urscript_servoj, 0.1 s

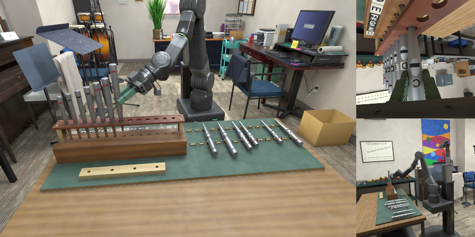R joints 45 27 98 -115 18 125, 491 -478 240, 41 -79 -45, 89 45 0, 23. Torso joints 359. Base. Camera 1214 -416 541, -85 19 -48, 22 98 0
servoj([0.7832, 0.4792, 1.7127, -2.0088, 0.3096, 2.1771])
rq_move(202)
set_torso([0.359])
set_base([0.000, 0.000, 0.0000])

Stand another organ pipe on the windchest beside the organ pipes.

servoj([0.8011, 0.5017, 1.7245, -2.1371, 0.3117, 2.3007])
rq_move(224)
set_base([0.000, 0.000, -0.0002])
